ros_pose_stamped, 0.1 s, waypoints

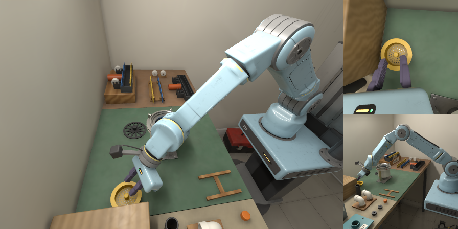R 740 198 69, 60 22 -77, 34 -94 0, 30. Camera 691 423 513, -18 -74 -65, -98 17 8
pose: {position: {x: 0.7399, y: 0.1983, z: 0.0690}, orientation: {x: -0.927, y: -0.160, z: -0.335, w: 0.058}}
gripper: {position: 0.0301}

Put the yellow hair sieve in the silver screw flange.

pose: {position: {x: 0.7434, y: 0.2045, z: 0.0538}, orientation: {x: -0.923, y: -0.142, z: -0.355, w: 0.056}}
